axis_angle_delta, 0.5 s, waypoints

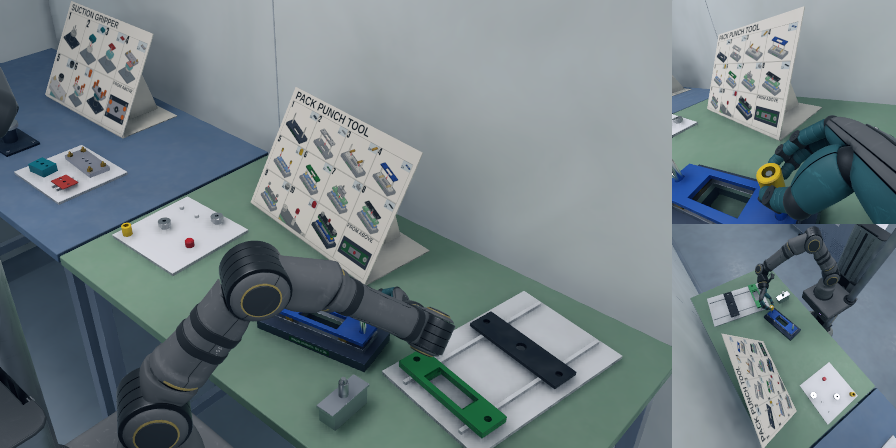R 491 -36 102, -21 79 -58, 97 26 0, 17, tips 13 23 104, 21 53 105, 6 52 105. Base. Camera -319 -734 1013, 60 57 -56, 69 -73 -1

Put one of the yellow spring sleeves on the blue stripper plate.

position: 0.0 0.0 -3.6; gripper: 0.2; thumb: 0.1 1.1 -0.3; index: -0.1 -0.6 -0.2; middle: 0.0 -0.3 -0.1
base: 0.0 0.0 0.0
